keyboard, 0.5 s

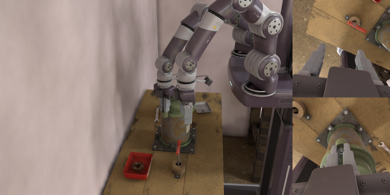R 53 760 1260, 0 100 1, -72 -1 70, 12. L 123 653 1024, 1 100 0, -9 0 100, 66. Base. Camera 1728, -2 48 87, 100 5 0

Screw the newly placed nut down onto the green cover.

R> e60 x12
